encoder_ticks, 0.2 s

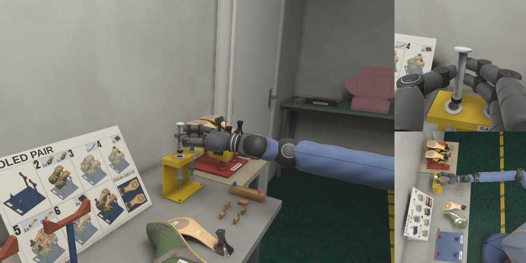R joints 59 18 -73 89 0 -11 147, 940 306 1089, 55 83 0, 83 -55 5, 5, tips 0 -15 174, 15 14 177, -15 12 177. Torso joints 729. Base. Camera -11 377 1380, 95 -12 -28, -12 -99 2
2721,2248,1219,3059,2043,1928,3717,5,0,-15,174,15,14,177,-15,12,177,729,0,0,2048

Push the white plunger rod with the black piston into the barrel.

2714,2247,1220,3059,2049,1932,3715,0,0,0,168,15,1,171,-15,-2,171,729,0,0,2048
